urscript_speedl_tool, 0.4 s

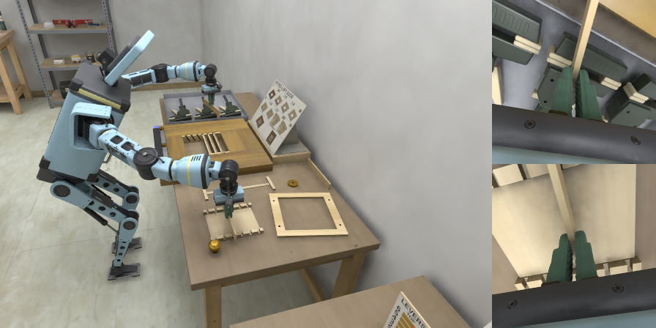R -39 861 957, 0 100 0, -96 0 -28, 6. L -192 782 1913, 0 100 0, -87 0 -50, 6. Base. Camera 1712, 2 54 84, 100 -4 0

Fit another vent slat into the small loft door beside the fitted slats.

speedl(in_tool([-0.054, 0.006, -0.157, 0.04, 0.03, -0.27]), a=5) # right
rq_move(255) # right
speedl(in_tool([0.000, 0.000, 0.000, 0.00, 0.00, 0.00]), a=5) # left
rq_move(255) # left
set_base([0.000, 0.000, 0.000])
